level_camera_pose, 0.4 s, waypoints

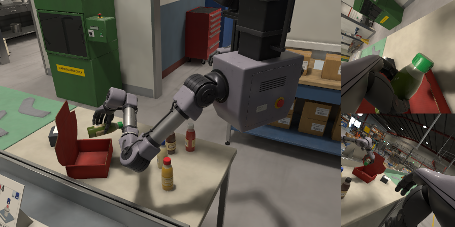R 262 565 1578, -42 89 -14, -89 -44 -9, 60, tips 15 9 124, 24 84 125, 5 84 125, -14 84 122, -36 85 110. L -331 736 1174, -29 93 -24, 40 -11 -91, 46, tips 16 -17 124, 23 -77 125, 5 -79 125, -13 -76 122, -33 -72 109. Base. Camera 966, 0 49 87, 100 1 0
R566641645458589486411456491060t500500500i500500500m500500500r500500500l500500500 L417684543471593476540489409046t500500500i500500500m500500500r500500500l500500500 B500500500

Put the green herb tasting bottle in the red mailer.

R566641644457589486411456491060 L394715554464593498505500400031t502465490i498520496m500511497r500505499
